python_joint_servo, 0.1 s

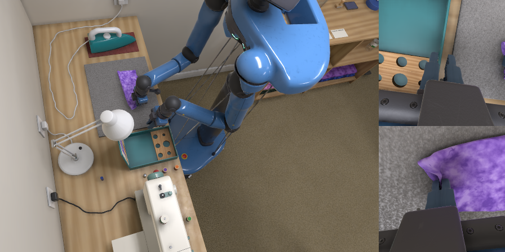R joints -30 5 94 -3 -95 20, 432 -24 927, 9 -1 -100, 17 -98 3, 3. L joints -18 -17 129 -9 -90 21, 397 152 1020, 41 4 -91, 9 -100 0, 14. Torso joints 831. Base. Camera 562 700 2375, -24 -35 -91, -96 20 19
right.servo_j([-0.531, 0.082, 1.645, -0.056, -1.660, 0.352])
right.gripper.move(0.003)
left.servo_j([-0.306, -0.296, 2.256, -0.158, -1.565, 0.362])
left.gripper.move(0.014)
torso.move(0.831)
base.move(0.000, 0.000, 0.000)

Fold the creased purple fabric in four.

right.servo_j([-0.534, 0.080, 1.641, -0.058, -1.652, 0.355])
right.gripper.move(0.004)
left.servo_j([-0.305, -0.295, 2.256, -0.158, -1.567, 0.361])
